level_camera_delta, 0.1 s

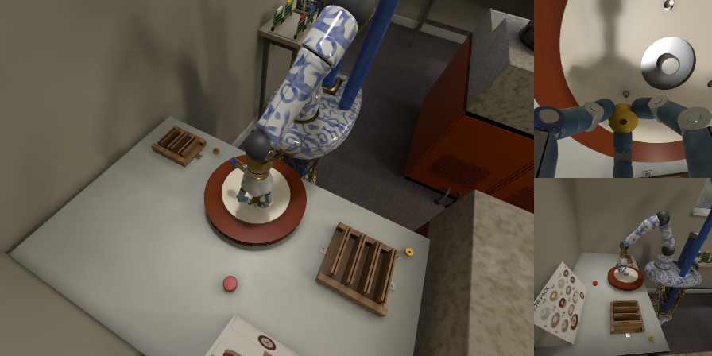R 22 690 387, 0 100 0, 93 0 36, 20, tips 0 -17 145, 15 9 145, -16 9 145. Base. Camera 810, 7 82 56, 100 -8 0

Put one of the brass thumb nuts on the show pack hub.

R500500500499500500485t500523487i472484480m528484480
